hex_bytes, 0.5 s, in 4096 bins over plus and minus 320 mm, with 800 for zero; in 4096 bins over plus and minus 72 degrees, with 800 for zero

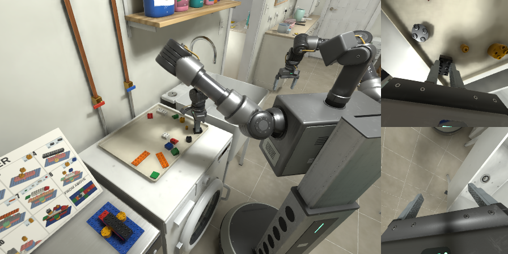R 608 591 1140, 0 100 0, -99 0 -15, 110. L 58 698 846, 0 100 0, -22 0 98, 25. Base. Camera 733, 2 63 77, 100 -3 0

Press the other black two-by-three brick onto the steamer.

8008008008008008000008B27606E17FF7FE718FFF800800800
